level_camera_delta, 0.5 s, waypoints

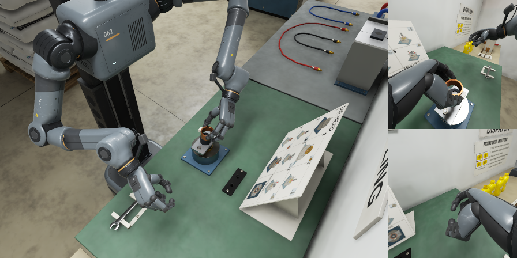R -83 735 373, 71 70 7, 11 -1 -99, 9, tips 17 28 108, 26 64 109, 6 44 75, -13 40 66. L 33 768 652, -63 75 -19, -27 2 96, 43, tips 17 -18 123, 26 -77 125, 6 -78 124, -14 -43 56. Base. Camera 918, -2 76 65, 100 3 0

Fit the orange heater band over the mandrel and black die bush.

R500500500500500500499t500500500i500500500m500501500r500500500 L493506502501501498485t503469492i499517497m500514496r500500500 B500500500
